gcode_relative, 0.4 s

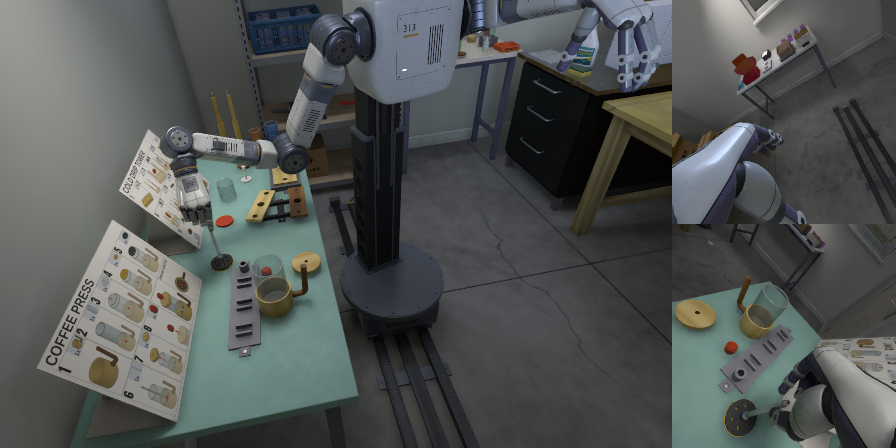R 119 -651 156, -1 -2 -100, 100 -2 -1, 9, tips 15 30 124, 15 63 125, 7 44 74, -10 40 66, -22 39 60. L 610 -13 544, 0 0 -100, -100 0 0, 96, tips 15 12 123, 21 -106 124, 4 -106 125, -13 -107 122, -28 -104 102. Base. Camera 1015 -647 776, -72 29 -63, 43 90 -8

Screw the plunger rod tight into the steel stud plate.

T1 G91 G1 X-0.9 Y0.1 Z-0.1 A0.2 B0.3 C44.7 S8.1
